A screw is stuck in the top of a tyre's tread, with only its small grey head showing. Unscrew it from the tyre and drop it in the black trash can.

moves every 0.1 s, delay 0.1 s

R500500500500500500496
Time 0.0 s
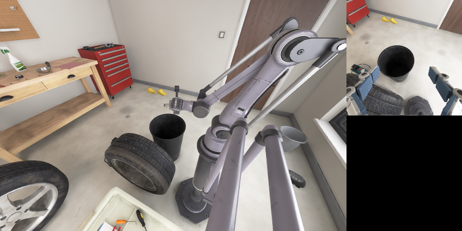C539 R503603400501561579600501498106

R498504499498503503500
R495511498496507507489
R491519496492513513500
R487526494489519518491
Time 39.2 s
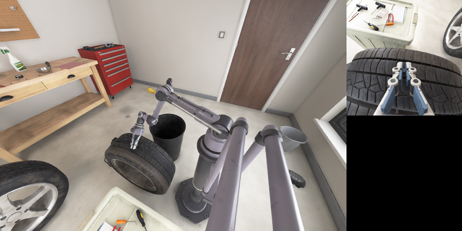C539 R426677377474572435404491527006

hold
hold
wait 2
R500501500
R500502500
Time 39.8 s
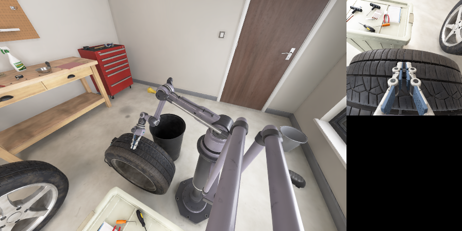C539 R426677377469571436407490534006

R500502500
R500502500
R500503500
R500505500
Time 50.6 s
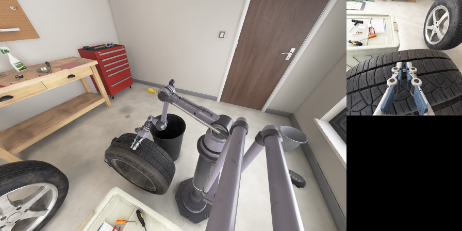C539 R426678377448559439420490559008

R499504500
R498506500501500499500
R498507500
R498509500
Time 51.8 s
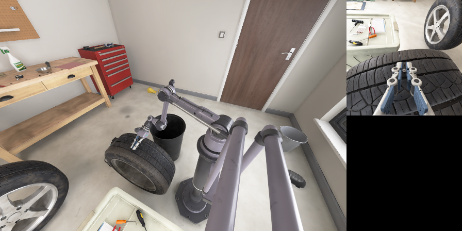C539 R426678377448559438420491559008

R498510499502496499500
R497510499503493499500
R497510499503491498500
R498510499503491498500
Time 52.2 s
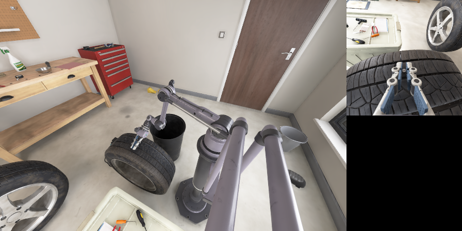C539 R426678377452560436416490553008

hold
R498510500502498499500
hold
hold
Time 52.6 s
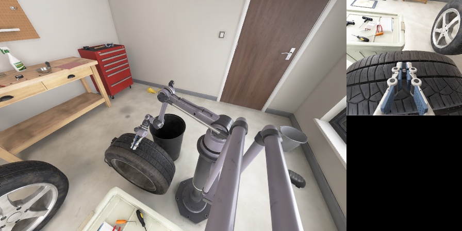C539 R426678377457560433412490547007

R498510500503496498500
R498510500503492498500
R498510500504491499500
R498510500504492499500
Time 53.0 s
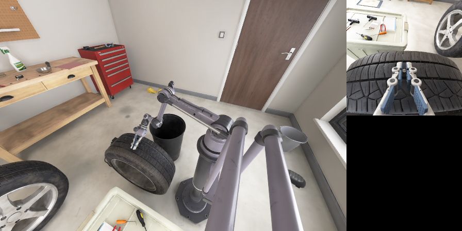C539 R426678377462561430409490541007

R498510500503494499500
hold
hold
R498510499504497498500
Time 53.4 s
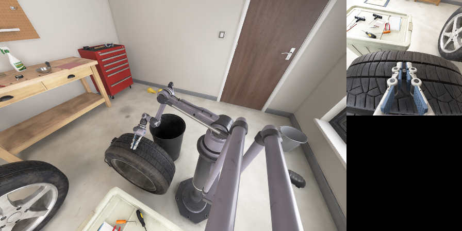C539 R426678377467561428407490534007

R498510499505494498500
R498510499506493498500
R498510499506493498500
R498510499505492498500
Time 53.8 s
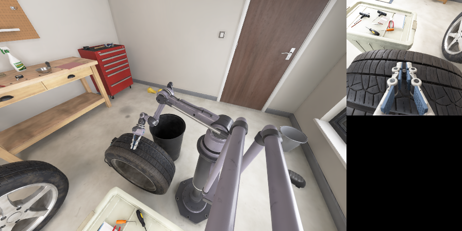C539 R426678377474565428404490526007

R498510499505492499500
hold
hold
R498510499504497499500
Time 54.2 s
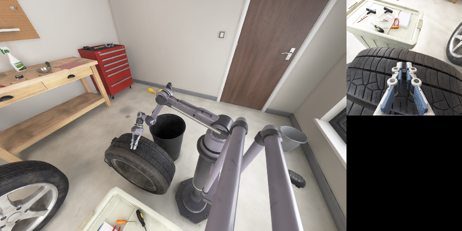C539 R426678377480567428402490518007

R498510499505494499500
R498510499506492499500
R498510499506492499500
R498510499506492499500
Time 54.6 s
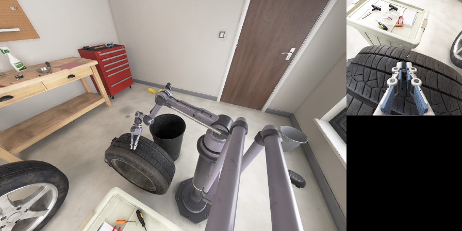C539 R425678376487570429401491509007

R498510499506493500500
R498510499505496500500
hold
hold
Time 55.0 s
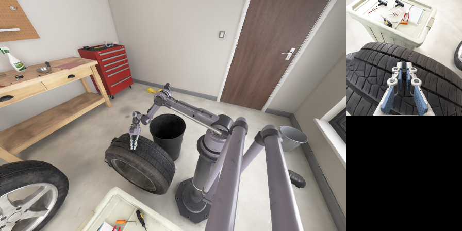C539 R425678376493573432400491501007

R498510499504494500500
R498510499507488500500
R498511499509486500500
R498511500509486501500
